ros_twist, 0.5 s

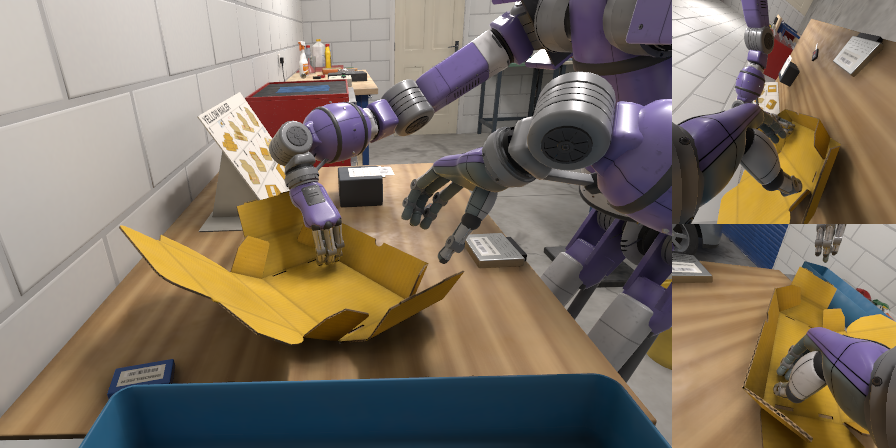R 533 -51 825, -7 -5 -100, -22 98 -3, 12, tips 15 33 124, 21 60 125, 4 60 125, -12 61 122. L 432 200 962, 46 -13 -88, 2 99 -13, 67, tips 15 -6 124, 21 -88 125, 4 -88 125, -12 -88 122. Base. Camera 650 695 1210, -16 -90 -39, -98 19 -4

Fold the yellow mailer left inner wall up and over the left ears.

right_twist: {linear: {x: -0.003, y: -0.002, z: -0.020}, angular: {x: 0.08, y: -0.12, z: 0.00}}
right_gripper: {position: 0.012}
right_thumb: {thumb_x: 0.000, thumb_y: 0.000, thumb_z: 0.000}
right_index: {index_x: 0.000, index_y: 0.000, index_z: 0.000}
right_middle: {middle_x: 0.000, middle_y: 0.000, middle_z: 0.000}
right_ring: {ring_x: 0.000, ring_y: 0.000, ring_z: 0.000}
left_twist: {linear: {x: 0.049, y: -0.108, z: 0.024}, angular: {x: -0.03, y: 0.45, z: 0.56}}
left_gripper: {position: 0.067}
left_thumb: {thumb_x: 0.000, thumb_y: 0.000, thumb_z: 0.000}
left_index: {index_x: 0.000, index_y: 0.000, index_z: 0.000}
left_middle: {middle_x: 0.000, middle_y: 0.000, middle_z: 0.000}
left_ring: {ring_x: 0.000, ring_y: 0.000, ring_z: 0.000}
cmd_vel: {linear: {x: 0.000, y: 0.000}, angular: {z: 0.000}}
